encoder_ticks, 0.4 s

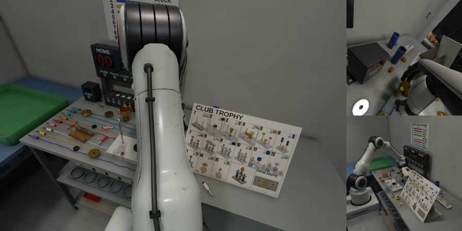R joints -28 38 95 -61 78 108, 616 141 58, 0 0 -100, 18 -98 0, 65, tips 21 23 177, 34 109 178, 9 110 178, -14 57 94, -31 56 85. Torso joints 574. Base. Camera 20 13 634, 77 16 -62, 27 -96 8
1733,2479,3126,1353,2936,3273,65,21,23,177,34,109,178,9,110,178,-14,57,94,-31,56,85,574,0,0,2048

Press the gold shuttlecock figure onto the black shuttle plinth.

1733,2477,3127,1353,2934,3274,57,21,28,177,34,104,178,9,105,178,-14,57,94,-30,56,85,574,0,0,2048
